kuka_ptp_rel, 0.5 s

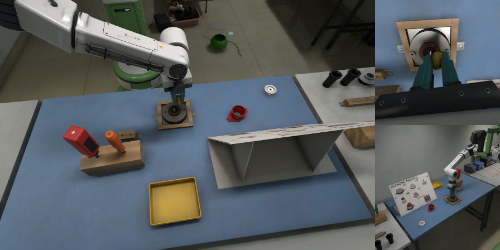R joints 12 88 -119 100 -98 62 -96, 666 246 93, 0 0 -100, -13 99 0, 20. Torso joints 503. Base. Camera 1116 232 638, -52 6 -85, 12 99 -1

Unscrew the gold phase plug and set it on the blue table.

PTP_REL {A1 -8.57, A2 -3.06, A3 2.66, A4 -4.19, A5 -0.96, A6 2.43, A7 25.88}
GRIP(0.4)
